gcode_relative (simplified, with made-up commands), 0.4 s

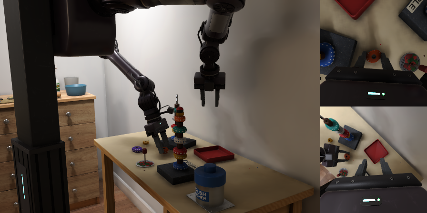R 460 -247 993, 31 21 -93, 57 -82 0, 40. L 379 -75 788, 11 -34 -93, -95 -31 0, 43. Base. Camera -467 -968 1214, 67 72 -20, 73 -68 -2

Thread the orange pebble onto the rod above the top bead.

T2 G91 G1 X11.7 Y4.5 Z78.3 A0.0 B0.0 C11.0 S33.2
